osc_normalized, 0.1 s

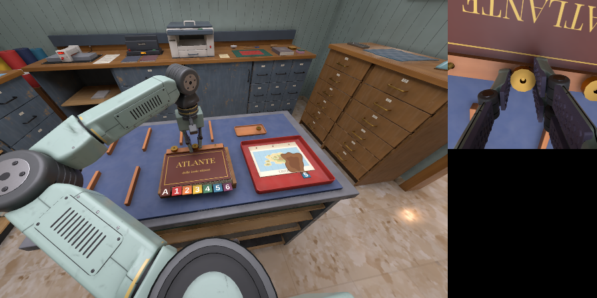R 672 30 950, 0 0 -100, -14 99 0, 24. Base. Camera 236 -13 1349, 70 -11 -71, -16 -99 0

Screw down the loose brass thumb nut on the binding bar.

[0.000, 0.000, 0.000, -0.001, 0.002, -0.331, 0.75, 0.000, 0.000, 0.000]
